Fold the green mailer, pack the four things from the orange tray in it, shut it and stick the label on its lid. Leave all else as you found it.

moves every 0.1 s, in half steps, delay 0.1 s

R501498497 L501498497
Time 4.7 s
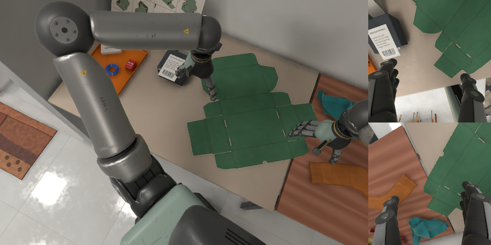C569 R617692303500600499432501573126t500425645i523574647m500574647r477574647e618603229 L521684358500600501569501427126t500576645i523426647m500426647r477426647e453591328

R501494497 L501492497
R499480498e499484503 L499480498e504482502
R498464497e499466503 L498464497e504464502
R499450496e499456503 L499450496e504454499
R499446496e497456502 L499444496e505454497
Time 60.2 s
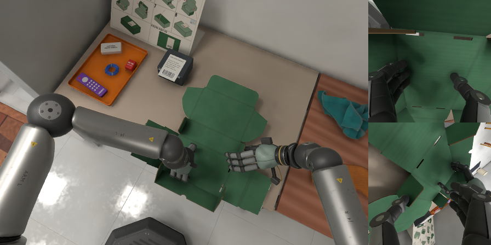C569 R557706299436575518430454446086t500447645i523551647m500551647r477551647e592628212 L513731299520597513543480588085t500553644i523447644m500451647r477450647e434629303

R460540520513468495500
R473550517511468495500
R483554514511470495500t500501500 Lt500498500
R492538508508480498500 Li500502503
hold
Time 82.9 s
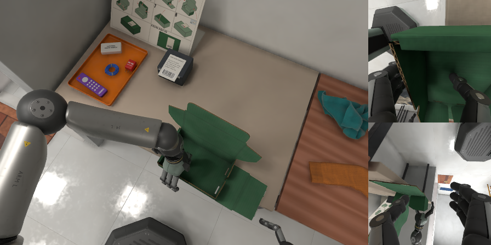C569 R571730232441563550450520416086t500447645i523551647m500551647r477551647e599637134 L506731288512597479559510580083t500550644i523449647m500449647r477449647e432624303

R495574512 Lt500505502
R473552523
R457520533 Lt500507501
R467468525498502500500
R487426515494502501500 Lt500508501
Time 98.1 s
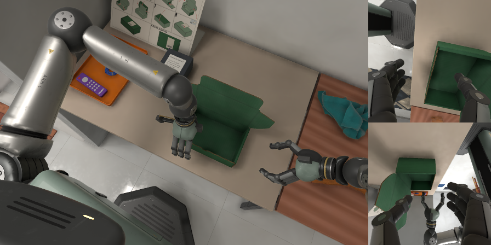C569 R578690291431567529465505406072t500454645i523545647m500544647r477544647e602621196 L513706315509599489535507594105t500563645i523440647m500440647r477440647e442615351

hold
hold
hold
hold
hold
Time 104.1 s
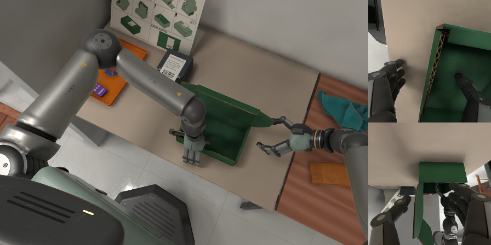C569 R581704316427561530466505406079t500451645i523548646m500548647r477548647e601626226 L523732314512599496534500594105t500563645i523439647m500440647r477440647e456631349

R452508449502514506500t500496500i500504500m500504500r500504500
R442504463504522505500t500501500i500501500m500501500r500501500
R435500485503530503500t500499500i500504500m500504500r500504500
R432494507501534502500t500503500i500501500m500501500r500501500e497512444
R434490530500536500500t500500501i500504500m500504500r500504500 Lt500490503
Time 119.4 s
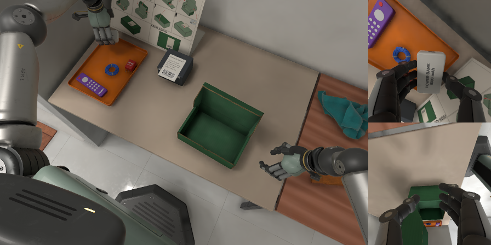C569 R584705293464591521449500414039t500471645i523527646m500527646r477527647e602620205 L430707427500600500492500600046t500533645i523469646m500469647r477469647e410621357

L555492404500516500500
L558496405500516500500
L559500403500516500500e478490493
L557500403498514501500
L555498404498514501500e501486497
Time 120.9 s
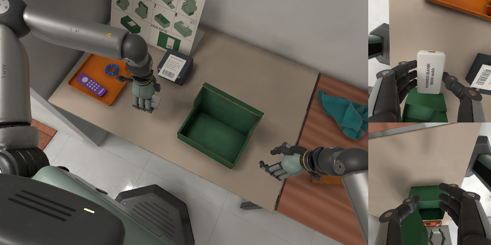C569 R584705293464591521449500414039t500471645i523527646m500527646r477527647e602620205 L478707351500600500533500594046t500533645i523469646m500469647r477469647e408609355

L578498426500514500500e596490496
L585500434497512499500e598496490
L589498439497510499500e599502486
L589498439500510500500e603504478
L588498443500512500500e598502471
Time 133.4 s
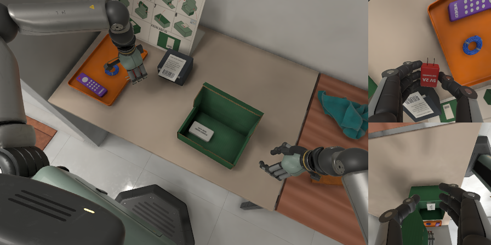C569 R584705293464591521449500414039t500471645i523527646m500527646r477527647e602619205 L462708380500600500451500587030t500524644i523477646m500477647r477477646e398613354

L550496402499552498500e539490503
L550494402497552499500e546488503
L551496403498552501500e554486504
L558496407500548500500e571488502
L568498412499544498500e583490500
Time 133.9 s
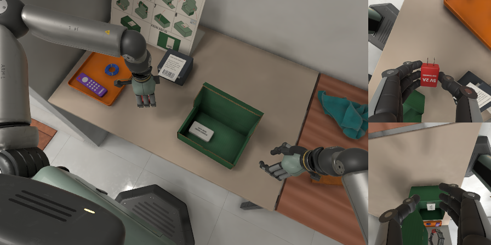C569 R584705293464591521449500414039t500471645i523527646m500527646r477527647e602619205 L477707354500600500498500600030t500524644i523477646m500477646r477477646e409608355

L577498424497538499500e594490494
L583498434498532501500e600496490
L587500435500528500500e605500484
L590498436499528498500e602500476
L589498439499528498500e599500469
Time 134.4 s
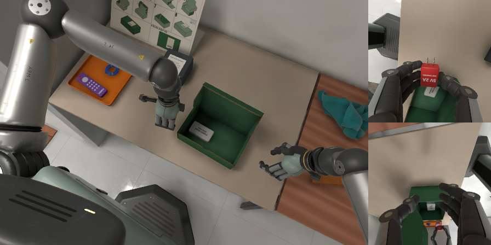C569 R584705293464591521449500414039t500471645i523527646m500527646r477527647e602619205 L499707333499600500533500595030t500524644i523477646m500477646r477477646e435606352

L588500443499526498500e597504463
L594500454499518498500e595506458
L601502466499510498500
L604504476
L604506482500502500500
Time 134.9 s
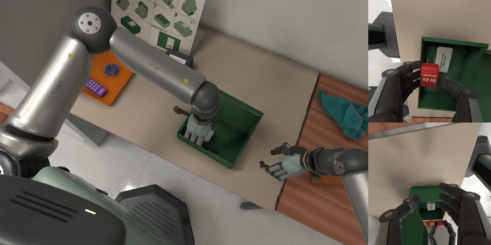C569 R584705293464591521449500414039t500471645i523527646m500527646r477527647e602619205 L526707320500600500551500586030t500524644i523477646m500477646r477477646e461607342

L604506482500504500500
L595504481
L559500487
L516498498501500497500
L497498503
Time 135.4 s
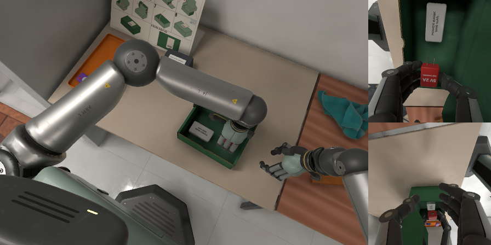C569 R584705293464591521449500414039t500471645i523527646m500527646r477527647e602619205 L551709316499600500553501585030t500524644i523477646m500477646r477477646e482612325

hold
hold
hold
L497538499
L494576500
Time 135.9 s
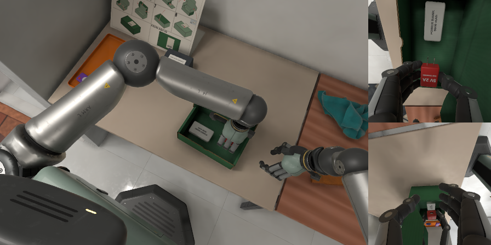C569 R584705293464591521449500414039t500471645i523527646m500527646r477527647e602619205 L551709316500600500553500585030t500524644i523477646m500477646r477477646e482612325

L494586502
L494574502
L496558499
L497540499
L497518499
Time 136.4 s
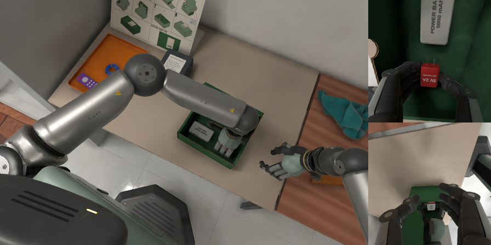C569 R584705293464591521449500414039t500471645i523527646m500527646r477527647e602619205 L551729316500600500553500585030t500524644i523477646m500477646r477477646e484625326

hold
hold
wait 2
L496498501
hold
hold
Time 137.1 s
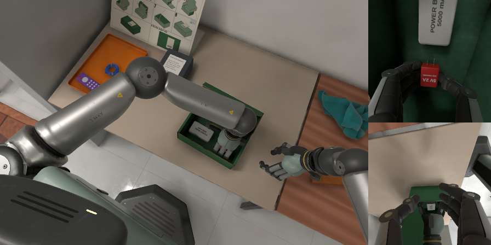C569 R584705293464591521449500414039t500471645i523527646m500527646r477527647e602619205 L551731317500600500553500585030t500524644i523477646m500477646r477477646e484626326

hold
Lt500491498i500505499m500505499r500506499
Lt500499500i500501500m500501500r500501500
Lt500501500i500499500m500499500r500499500
hold
Lt500500499i500499500m500499500r500499500
Lt500500499i500499500m500499500r500499500
Lt500504500i500496500m500496500r500496500
Lt500504500
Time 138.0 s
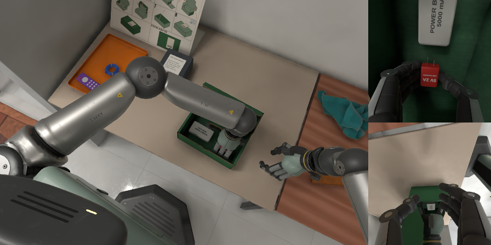C569 R584705293464591521449500414039t500471645i523527646m500527646r477527647e602619205 L551731317500600500553500585034t500527645i523475647m500475647r477475647e484626326

hold
hold
L496474499i500499500e499480498
L496432499
L493406498
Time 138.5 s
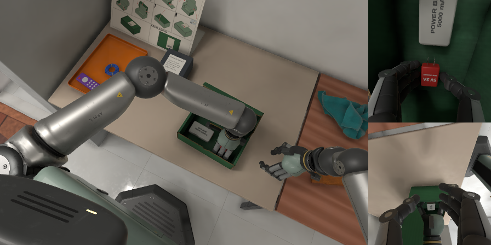C569 R584705293464591521449500414039t500471645i523527646m500527646r477527647e602619205 L551730317500600500553500585041t500530645i523471647m500471647r477471647e484625326

L489410498
L469428496t500501500i500499500m500499500r500499500
L439456494
L413474495t500502500i500499500m500498500r500498500
L401480497i500499500m500499500e433476549
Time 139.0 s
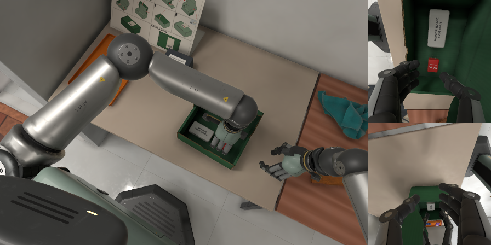C569 R584705293464591521449500414039t500471645i523527646m500527646r477527647e602619205 L544710316500600500553500585042t500531645i523470647m500471647r477471647e476611331

L399484508i500499500m500499500
L403490526i500499500m500499500
L407496542t500502500i500498500r500499500
L408500552i500499500m500499500
L407500556i500498500m500498500r500498500e413492535
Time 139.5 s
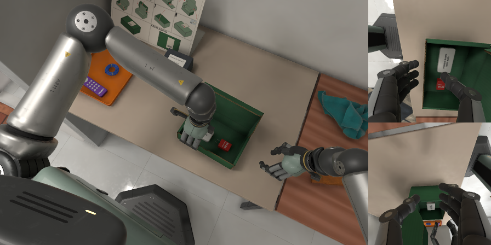C569 R584705293464591521449500414039t500471645i523527646m500527646r477527647e602619205 L518707320500600500553500585045t500532645i523469647m500469647r477469647e454607345

L407498556i500499500r500499500e408488528
L409498554500502500500t500501500i500499500r500499500
L407500554i500499500r500499500
L405498555t500502500m500499500
L405498555i500499500r500499500
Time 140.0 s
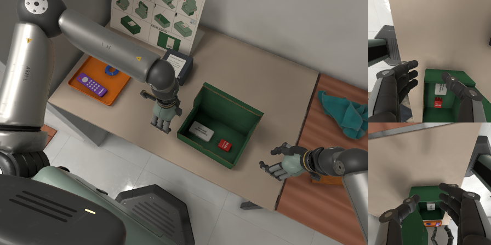C569 R584705293464591521449500414039t500471645i523527646m500527646r477527647e602619205 L493707335500600500553500585048t500534645i523468647m500468647r477468647e428605353

L407498556i500499500m500499500r500499500e404502500
L409498556503502501500e409502494
L409498556503504501500i500499500m500499500r500499500e407508490
L407498556500504500500e407512484
L409498556i500499500m500499500r500499500
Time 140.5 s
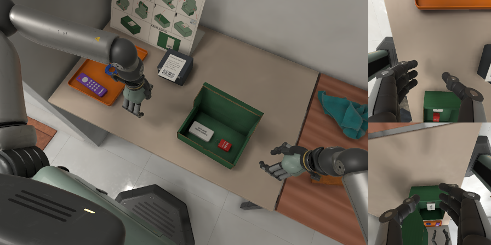C569 R584705293464591521449500414039t500471645i523527646m500527646r477527647e602619205 L468707350500600500555500584051t500535644i523467647m500467647r477467647e400607353

L407498556501502502500
L409498556503504501500t500501500i500499500m500499500r500499500
L409496556
L411498553500502500500e441518472
L411498555500502500500e448514472
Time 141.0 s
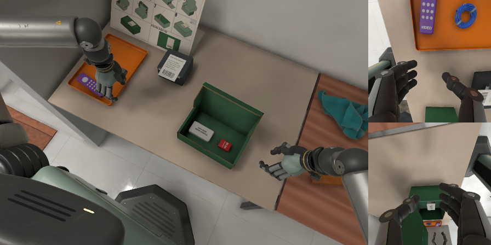C569 R584705293464591521449500414039t500471645i523527646m500527646r477527647e602619205 L443706366500600500557500582052t500535644i523466647m500466647r477466647e376613346

L409496556501502502500t500502501i500499500m500499500r500499500
L409496556503504501500
L412500552t500501500
L416504549
L436518540501502502500i500499500m500499500r500499500
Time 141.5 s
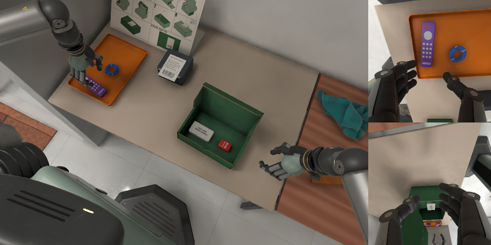C569 R584705293464591521449500414039t500471645i523527646m500527646r477527647e602619205 L418706381501600500559500581054t500537645i523465647m500465647r477465647e362619338

L463544522
L486546507
L496522501
L499502498502500499500
hold
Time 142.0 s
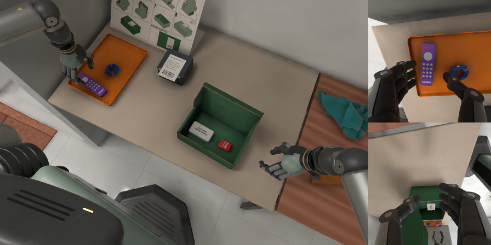C569 R584705293464591521449500414039t500471645i523527646m500527646r477527647e602619206 L409715387500600499560501580055t500537645i523465647m500465647r477465647e360623337

L501498497
L499522498
L497564497500498500500t500495500i500503500m500503500r500503500e510522511
L494582496t500499500i500501500m500501500r500501500e508532510
L497566499t500496500i500502500m500502500r500502500e508530510
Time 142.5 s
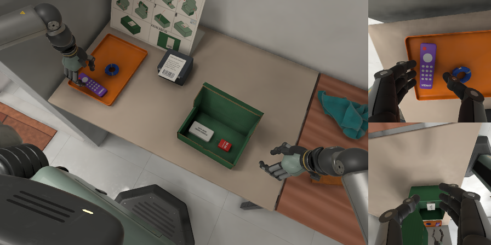C569 R584705293464591521449500414039t500471645i523527646m500527646r477527647e602619206 L408721386500600500560500580054t500536645i523465647m500465647r477465647e361625337

L500536500t500499500
L501514497t500500501
Lt500501500
hold
Lt500496500i500503500m500504500r500504500
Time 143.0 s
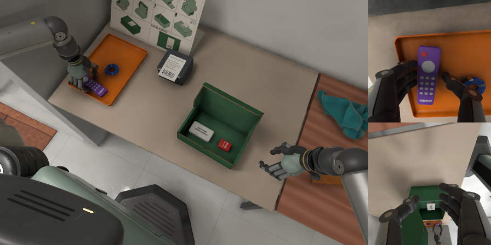C569 R584705293464591521449500414039t500471645i523527646m500527646r477527647e602619205 L408731386500600500559500580050t500535645i523467647m500466647r477467647e362629339

Lt500495500i500505500m500505500r500505500
Lt500495500i500505500m500505500r500505500
Lt500495500i500505500m500505500r500505500
Lt500495500i500505500m500505500r500505500
Lt500494498i500502499m500503499r500503499
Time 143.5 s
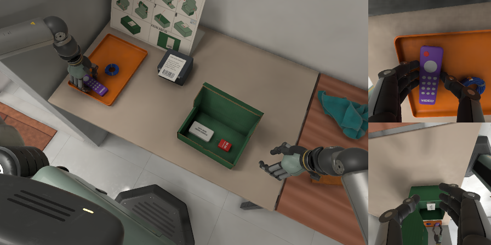C569 R584705293464591521449500414039t500471645i523527646m500527646r477527647e602619205 L408731386500600500559500580041t500530645i523472647m500472647r477472647e362629339

Lt500483495i500507498m500507498r500507498
Lt500474490i500512496m500512496r500512496
L499478498t500474490i500513496m500513496r500513496
L499440498t500474490i500514496m500515496r500515496
L499414498t500475491
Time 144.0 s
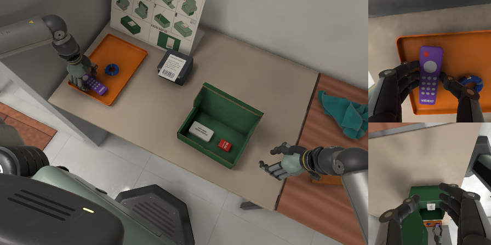C569 R584705293464591521449500414039t500471645i523527646m500527646r477527647e602619205 L408728387500600500559500580037t500527644i523473646m500473646r477473646e361629338

L501410496
L513424489i500514497
L532448478498498501500
L558470467e523474517
L579484455500498500500e534472524
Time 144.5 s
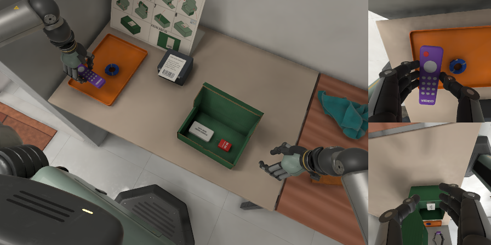C569 R584705293464591521449500414039t500471645i523527646m500527646r477527647e602619205 L413709383500600500559500581037t500528644i523473646m500473646r477473646e359625336

L591492446500498500500e542476530
L594496441e550478533
L594496443500498500500e560478536
L593496446t500476492m500514497r500514497e568470535
L593498446499498498500e577462532
